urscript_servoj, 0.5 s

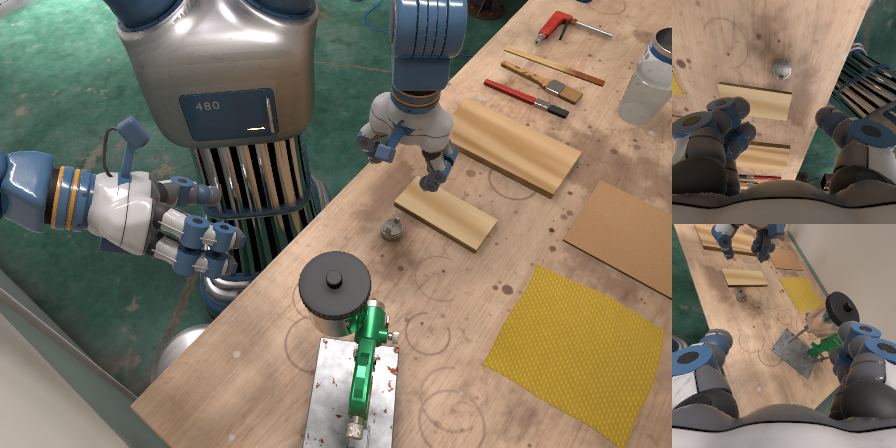R joints 6 63 20 50 26 69 -34, 632 27 257, -3 89 -46, 89 24 39, 99, tips 0 -62 116, 15 60 118, -15 60 118. L joints 9 32 1 96 -26 52 65, 495 275 163, 0 0 -100, -54 -84 0, 60, tips 0 42 115, 15 -41 117, -15 -41 117. Torso joints 253. Camera 946 128 687, -56 6 -83, 12 99 -1
servoj([0.0989, 1.0953, 0.3561, 0.8795, 0.4537, 1.2118, -0.5878]) # right
rq_move(34) # right
set_thumb([0.000, -0.062, 0.116]) # right
set_index([0.015, 0.060, 0.118]) # right
set_middle([-0.015, 0.060, 0.118]) # right
servoj([0.1547, 0.5520, 0.0103, 1.6770, -0.4478, 0.9136, 1.1276]) # left
rq_move(122) # left
set_thumb([0.000, 0.042, 0.115]) # left
set_index([0.015, -0.041, 0.117]) # left
set_middle([-0.015, -0.041, 0.117]) # left
set_torso([0.253])

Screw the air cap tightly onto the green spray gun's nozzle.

servoj([0.2627, 1.1786, 0.5352, 1.0936, 0.7748, 0.8569, -0.6202]) # right
rq_move(33) # right
set_index([0.015, 0.061, 0.118]) # right
set_middle([-0.015, 0.061, 0.118]) # right
servoj([0.1895, 0.6942, 0.0104, 1.6312, -0.4945, 0.8127, 1.0163]) # left
rq_move(116) # left
set_thumb([0.000, 0.043, 0.115]) # left
set_index([0.015, -0.042, 0.117]) # left
set_middle([-0.015, -0.042, 0.117]) # left
